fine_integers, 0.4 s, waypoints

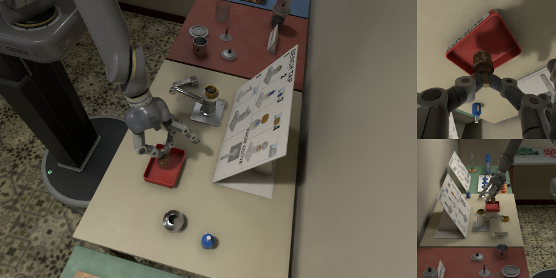R 522 -229 112, 30 -16 -94, 65 75 8, 2, tips 0 -15 175, 30 95 176, 0 10 178, -30 96 176. Camera 695 -588 786, -7 54 -84, 97 24 8
52172,-22946,11154,10000,26138,-549,202,0,-1528,17493,3034,9550,17637,0,1004,17775,-3034,9574,17624

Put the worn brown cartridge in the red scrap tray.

52136,-22892,10668,9929,26126,-575,0,0,778,16306,3034,9590,17579,0,-2688,15445,-3034,9611,17568
